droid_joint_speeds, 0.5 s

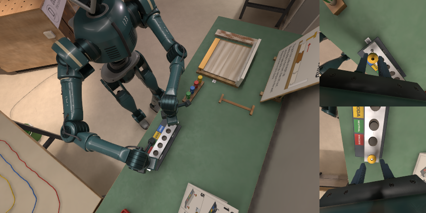R joints 66 42 -61 71 -110 95 -95, 554 -316 932, -1 1 -100, 87 49 -1, 42. L joints 66 -9 -63 59 -127 101 109, 500 -82 933, 0 0 -100, 77 -64 0, 29. Torso joints 436. Base. Camera 695 -250 1663, -37 23 -90, 73 68 -13

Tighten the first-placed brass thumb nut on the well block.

[-0.04, 0.00, -0.02, 0.03, -0.03, -0.05, 0.03, 0.62, -0.01, 0.01, -0.01, 0.00, -0.01, -0.02, 0.00, 0.85, 0.000, 0.000, 0.000, 0.000]
